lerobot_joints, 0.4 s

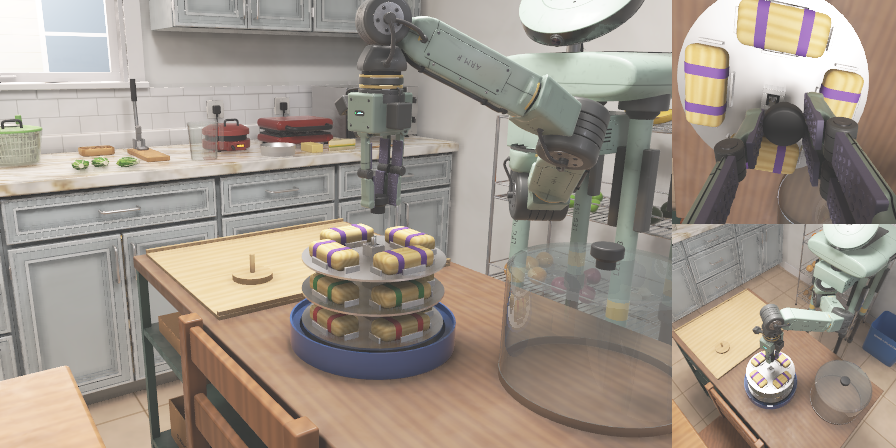R joints -52 116 72 67 70 115 56, 756 126 232, 0 -1 -100, -99 -17 0, 29. Torso joints 587. Base. Camera 1287 826 417, -53 -81 -26, -84 55 0
{"j1.pos": -51.6, "j2.pos": 115.9, "j3.pos": 71.8, "j4.pos": 67.2, "j5.pos": 70.3, "j6.pos": 115.2, "j7.pos": 55.8, "grip.pos": 24, "t1.pos": 587.2, "forward.pos": 0.0, "left.pos": 0.0, "turn_left.pos": 0.0}

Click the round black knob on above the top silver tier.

{"j1.pos": -52.6, "j2.pos": 114.1, "j3.pos": 73.1, "j4.pos": 67.1, "j5.pos": 72.5, "j6.pos": 113.5, "j7.pos": 58.4, "grip.pos": 17, "t1.pos": 587.2, "forward.pos": 0.1, "left.pos": -0.2, "turn_left.pos": 0.0}
